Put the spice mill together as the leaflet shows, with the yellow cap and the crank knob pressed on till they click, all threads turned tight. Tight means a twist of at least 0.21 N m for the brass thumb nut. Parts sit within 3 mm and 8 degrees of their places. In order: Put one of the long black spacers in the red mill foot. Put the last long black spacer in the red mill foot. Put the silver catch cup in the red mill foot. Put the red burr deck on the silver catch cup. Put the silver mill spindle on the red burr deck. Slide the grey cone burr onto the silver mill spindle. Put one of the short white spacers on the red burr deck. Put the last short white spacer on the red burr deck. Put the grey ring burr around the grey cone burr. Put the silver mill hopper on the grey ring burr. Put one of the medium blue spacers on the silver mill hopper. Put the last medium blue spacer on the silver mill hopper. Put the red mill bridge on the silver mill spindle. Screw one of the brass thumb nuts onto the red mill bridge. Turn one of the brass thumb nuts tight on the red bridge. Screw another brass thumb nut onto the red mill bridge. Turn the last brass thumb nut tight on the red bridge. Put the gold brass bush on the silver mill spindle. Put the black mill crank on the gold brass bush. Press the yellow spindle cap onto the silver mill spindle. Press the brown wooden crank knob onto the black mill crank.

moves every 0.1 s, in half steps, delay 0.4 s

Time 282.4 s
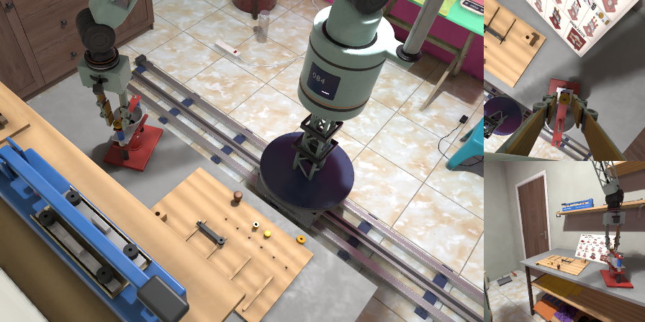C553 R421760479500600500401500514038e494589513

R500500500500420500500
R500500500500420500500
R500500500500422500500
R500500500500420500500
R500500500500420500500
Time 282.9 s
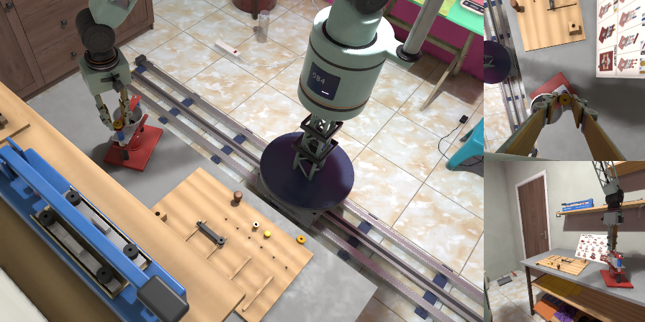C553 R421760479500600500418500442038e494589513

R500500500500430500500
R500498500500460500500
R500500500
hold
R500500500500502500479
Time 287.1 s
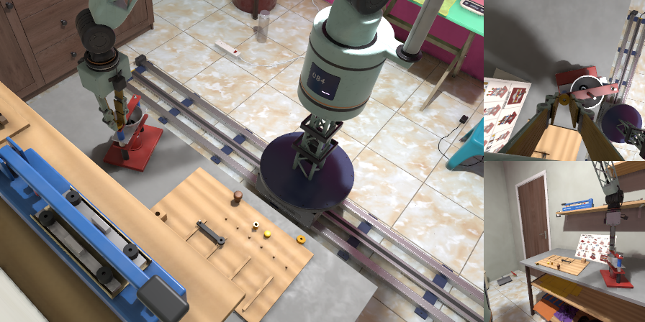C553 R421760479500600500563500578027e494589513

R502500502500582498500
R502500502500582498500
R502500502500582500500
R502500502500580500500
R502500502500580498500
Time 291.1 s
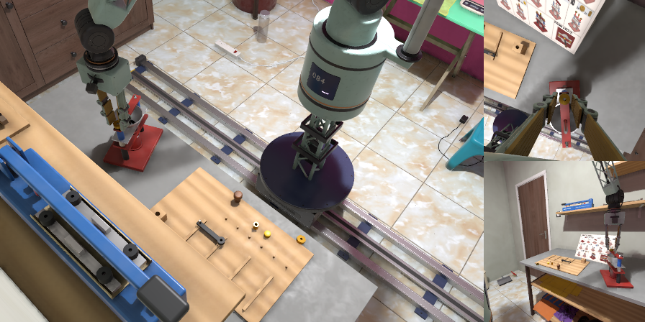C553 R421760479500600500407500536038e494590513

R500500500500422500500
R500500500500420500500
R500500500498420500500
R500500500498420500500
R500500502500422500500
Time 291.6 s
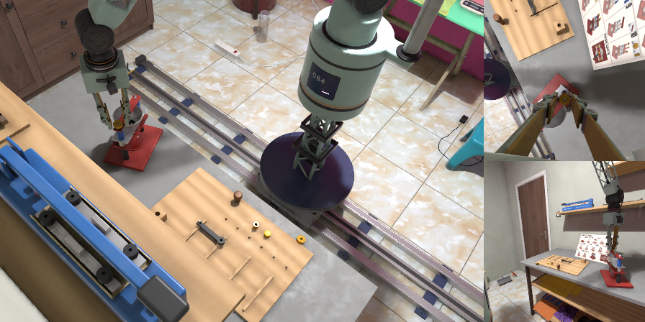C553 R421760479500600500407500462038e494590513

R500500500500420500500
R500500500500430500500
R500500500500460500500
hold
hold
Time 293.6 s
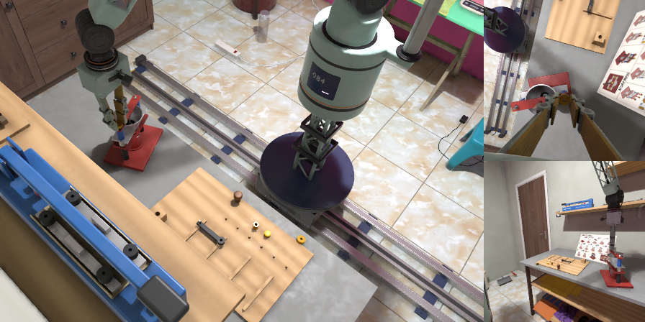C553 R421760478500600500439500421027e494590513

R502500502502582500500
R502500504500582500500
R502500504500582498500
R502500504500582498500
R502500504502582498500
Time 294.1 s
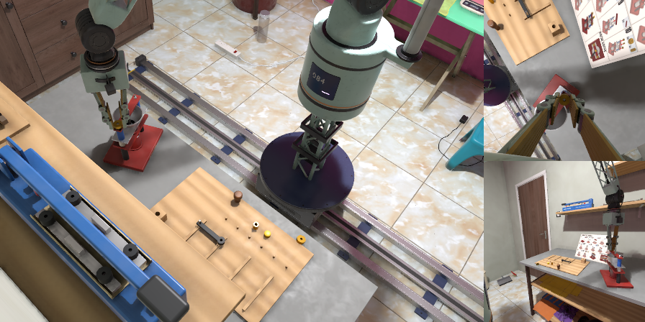C553 R421761478500600500401500484027e494589513

R502500504502582500500
R502500504500582500500
R502500502500582498500
R502500502502582498500
R502500502502582498500
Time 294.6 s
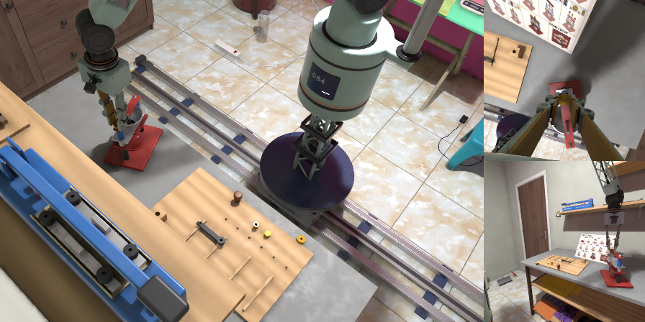C553 R421761478500600500417500557027e494589513

R502500504500584500500
R502500504500584500500
R502500502500582500500
R502500502500582498500
R502500502500570498500
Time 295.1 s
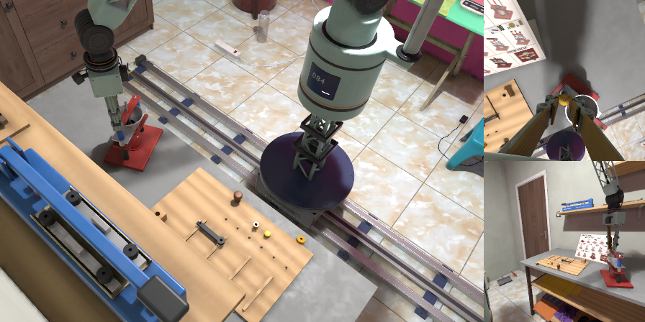C553 R421761478500600500479500598027e494590513

R502500502500554500500
R502500502500542500500
R502500502500538500500
R502500502500538498500
R502500502500538498500
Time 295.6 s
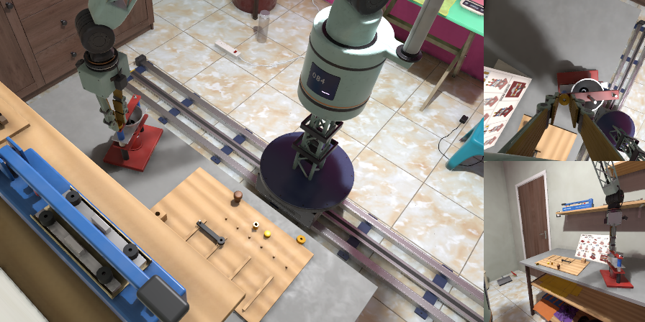C553 R421761479500600500550500587027e494590513

R502500502500538500500
R502500502500538500500
R502500502502532500500
R502500502500522498500
R502500502500516498500
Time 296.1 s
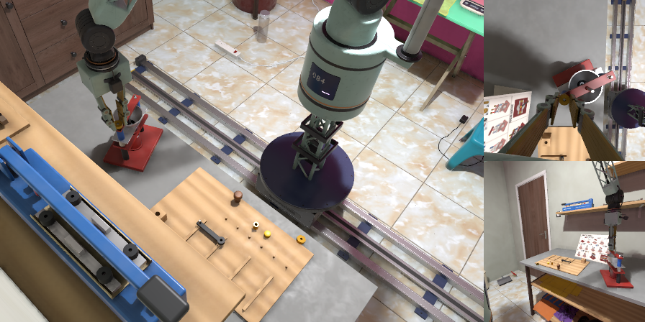C553 R421761479500600500577500564027e494590513

R502500502500516498500
R500500500502496500500
hold
R500500500500494500500
hold
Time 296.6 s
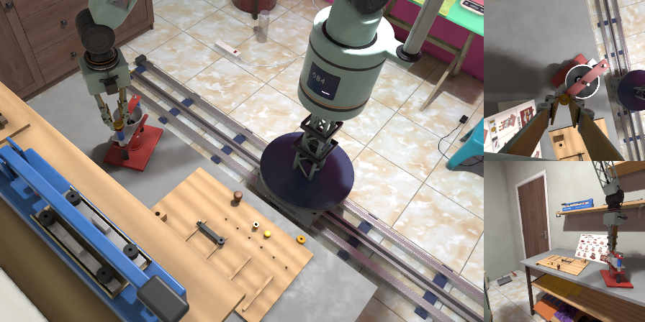C553 R421761479500600499590500544027e494590513

hold
R500500500500532500500
R500500500500560500500
R500500500500546500500
R500500500500518500500
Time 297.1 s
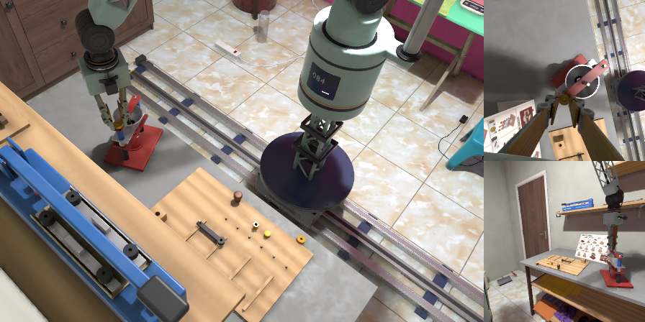C553 R421761479500600500589500545027e494590513

hold
hold
R500500500500520500500
R500500500500532500500
R500500500500524500500
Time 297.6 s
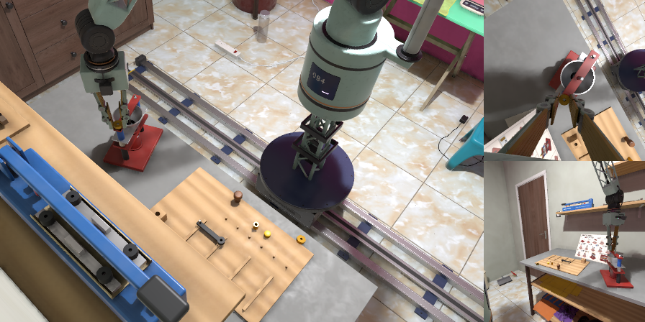C553 R421761479500600500598500519027e494590513

hold
hold
R500500500500502500514
hold
hold
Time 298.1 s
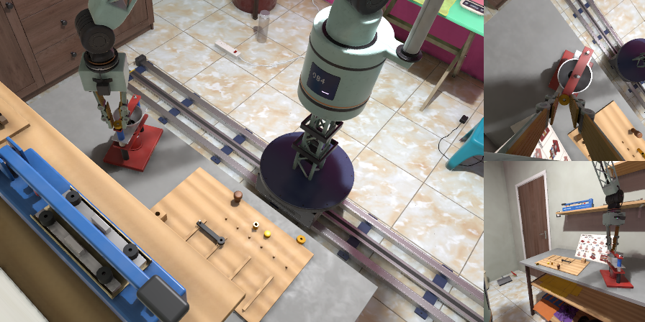C553 R421761479500600500600500505029e494590513

hold
R500498500
R500486500
R504472498
R520458491500496500500
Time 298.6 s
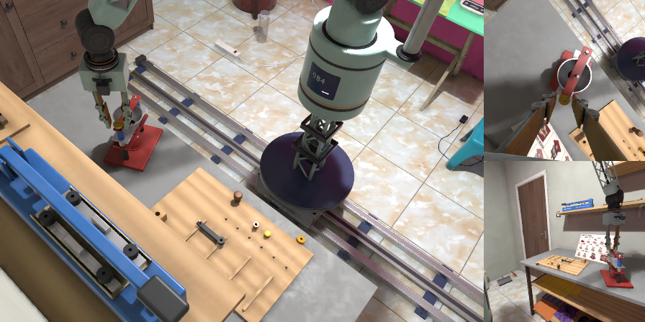C553 R421761479500600500600500504043e494590513

R541456481500488500500
R569476466500474500500
R594506455500458500500
R608526448502450500500
R612530448502448498500
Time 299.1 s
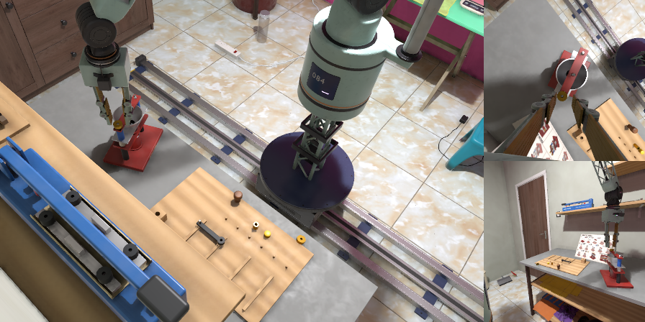C553 R424754477500600500600500506043e497586513

R612530446500448498500
R612532446500448496500
R612530448500448496500
R610532448500448496500
R612532448498448496500
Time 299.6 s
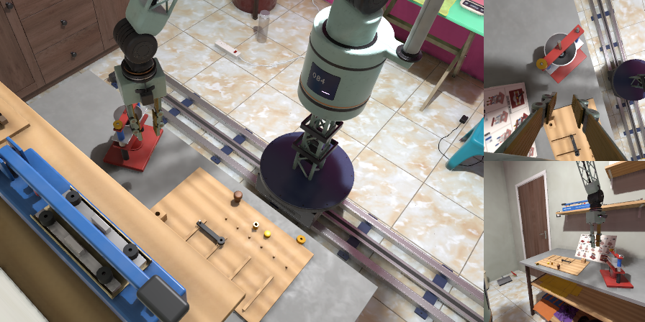C553 R450757465498600500589502545043e509578504

R612532446498448496500
R612532446500448496500
R612532446500448496500
R612532446500448496500
R612532448498450498500
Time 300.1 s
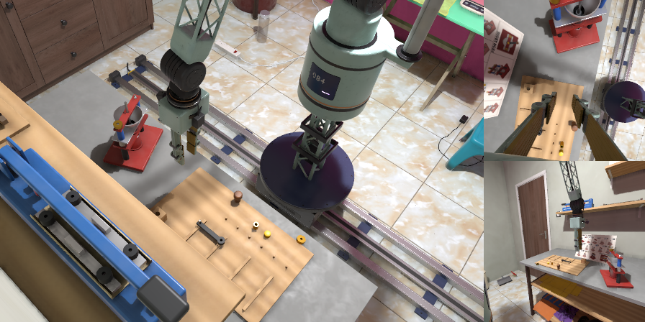C553 R483766450498600500553501585043e524577486

R612532448498450496500
R612532446498448496500
R610532446498448496500
R612532446498448496500
R612530446498448498500
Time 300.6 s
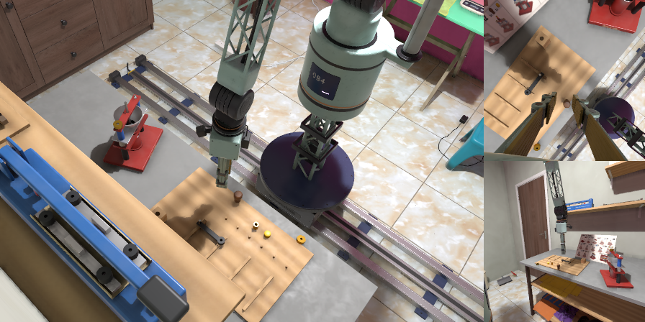C553 R510774437498600500513500599043e536579472

R612530448500448498500
R612532446500448496500
R612534446498448496500
R610534448498450496500
R602536452498454496500
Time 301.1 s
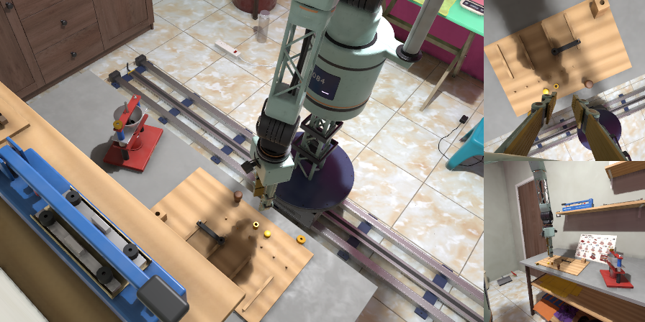C553 R543783422498600500460499592043e559585452

R575544463498468496500
R549550476498482498500
R524542487
R508528494
R500512500
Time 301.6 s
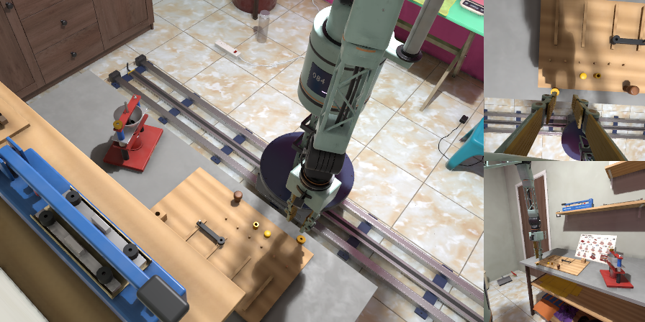C553 R568792410499600501427499568043e576592440

R500506500
R500504500498500498500
hold
hold
hold
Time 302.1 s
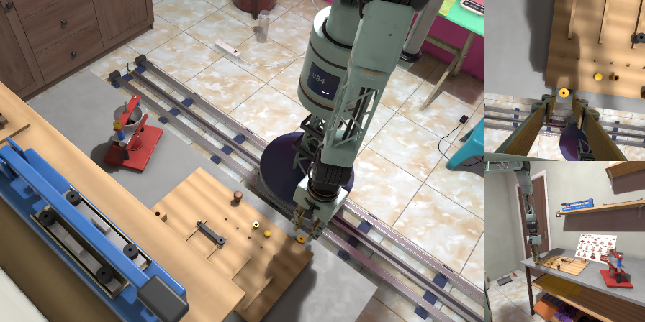C553 R573800408499600500424499565043e580600434

R500506498
R500516496
R500528496
R500536498
R500532498
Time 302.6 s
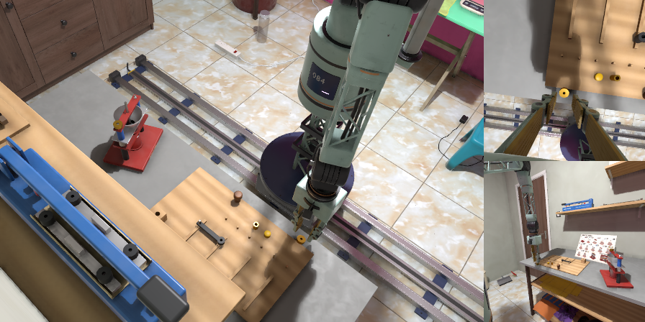C553 R573800408500600500424500564043e579600434

R500520500
R500508500
hold
R500500500
R500500500500500500475
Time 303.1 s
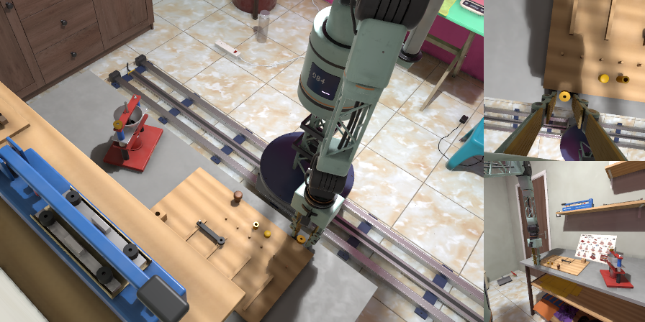C553 R573808407500600500424500565043e579607430

hold
hold
hold
hold
hold
hold
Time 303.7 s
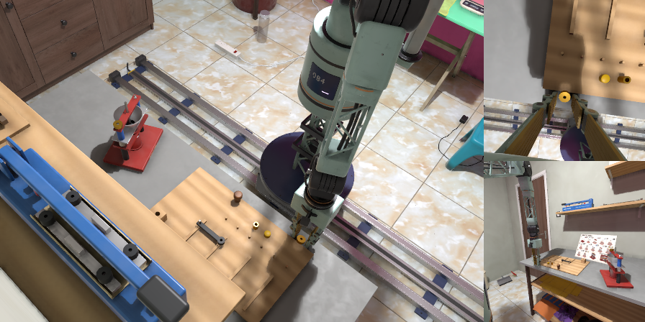C553 R573808407500600500424500565034e578608429

hold
R498488500
R496472504
R484448513500496500500
R465434527502492500500
R436436546504484498500
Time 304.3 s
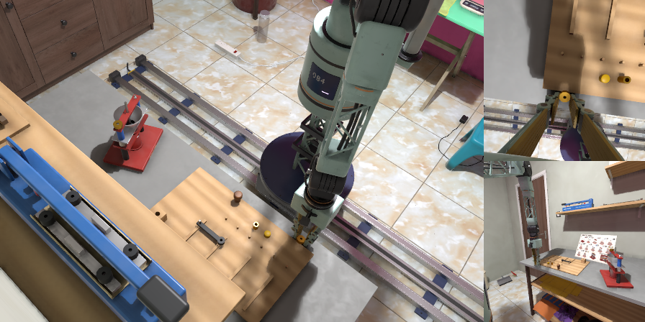C553 R573808407500600500424500564027e578607430

R416450563506478498500
R403462571506474498500
R401464575508474498500
R401466575508474500500
R399466572508474500500
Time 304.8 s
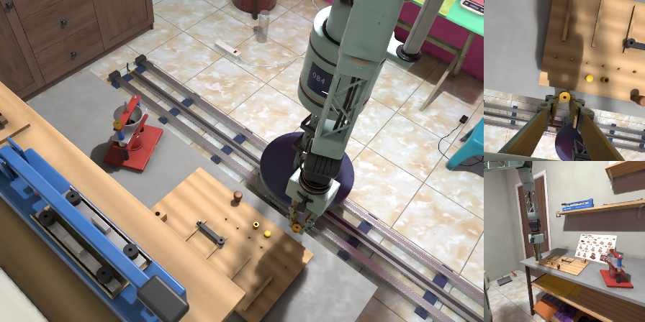C553 R563794414500600500418500557027e569593441

R401464575508472500500
R401464575508472500500
R401466575508474502500
R399466574508474502500
R399464574508472502500
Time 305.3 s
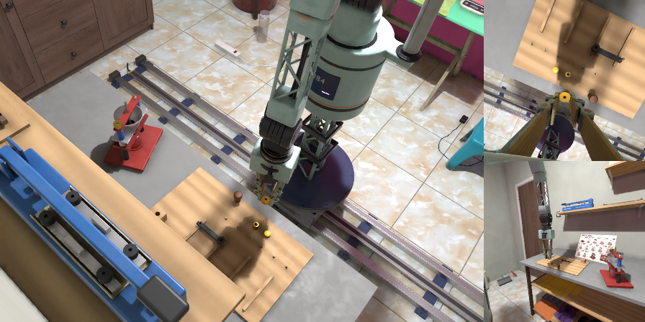C553 R537784434502600504407501536027e548585458

R399464574508472502500
R399466572510472502500
R399466572510474504500
R399464572510474504500
R399464574508472506500
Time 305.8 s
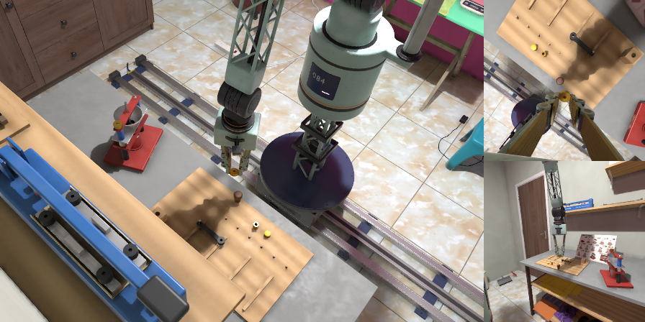C553 R510775453502600508401501511027e532578477

R399464572508472506500
R399464572508472506500
R399464574508472506500
R399466574508472504500
R399466574508474504500
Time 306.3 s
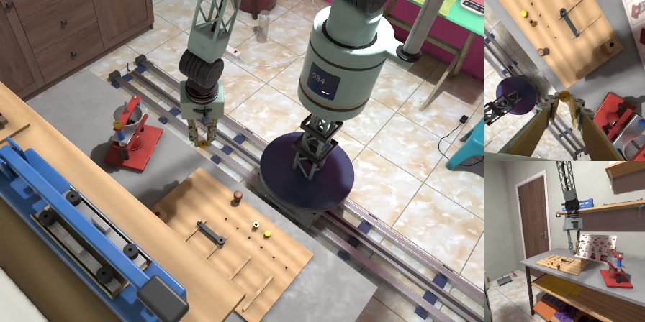C553 R486766470499599512401500488027e523574491

R397464572510474506500
R397464572510472506500
R399464572508472506500
R403470571508474506500
R412480565506476506500
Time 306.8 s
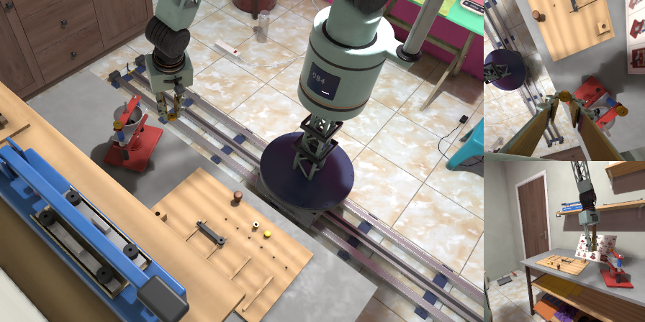C553 R460757490494599514407500464027e515571508

R434508548506484506500
R457532530504492504500
R478536513
R492526504
R498514498
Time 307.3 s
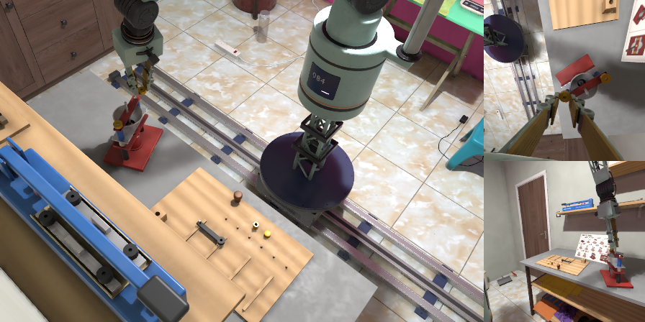C553 R433748509488598516419500441027e506571523

R500508498
hold
hold
hold
R500500500502500502500
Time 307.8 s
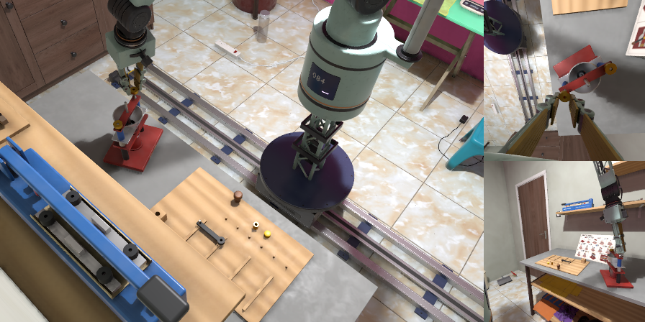C553 R429755512486597518420500440027e502575523

R500504500504500502500
R500506498504500504500
R500510500504500504500
R502510500504500502500
R500512500
R500512500
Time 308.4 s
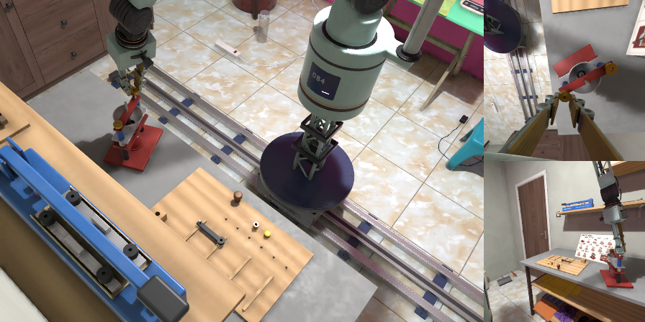C553 R429756512485597519420499440027e502576522

R500512500
R500510500
hold
R500500500
hold
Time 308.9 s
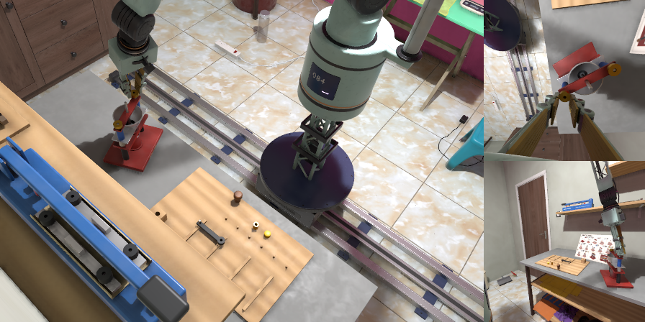C553 R429759512484596521420500440027e501578520

hold
hold
hold
hold
R498500500500500500517
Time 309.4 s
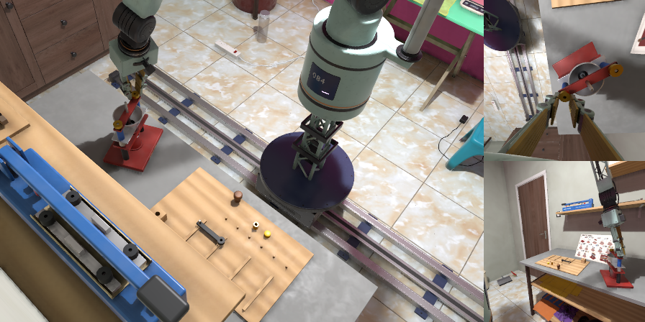C553 R429760512484596521420500439027e501578519

hold
hold
R500500500
hold
hold
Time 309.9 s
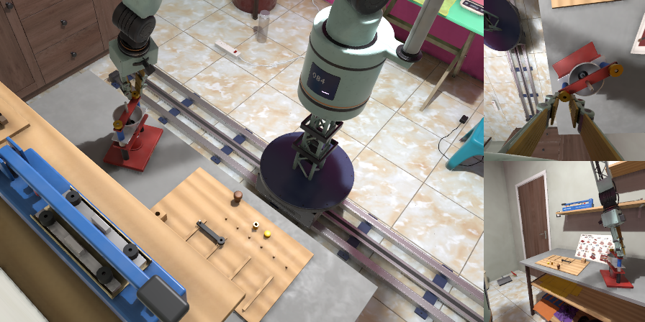C553 R429760512484596521420500439027e501579519

R500500500498500500500
R500500500496500498500
R502502500490500494500
R502502500484500489500
R502502500481500485500
R500502498479500483500
